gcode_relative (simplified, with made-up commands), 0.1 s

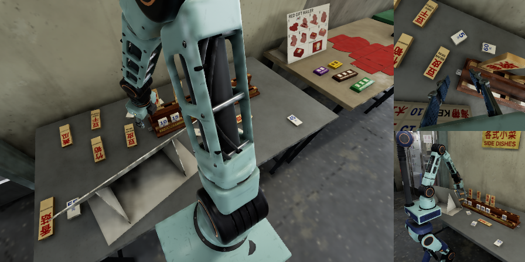R 518 62 911, 39 1 -92, 55 -80 23, 59. Base. Camera -15 100 1459, 53 -29 -80, -48 -88 0

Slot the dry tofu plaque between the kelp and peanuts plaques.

G91 G1 X7.6 Y9.2 Z-4.9 A-5.1 B2.9 C7.6 S58.7
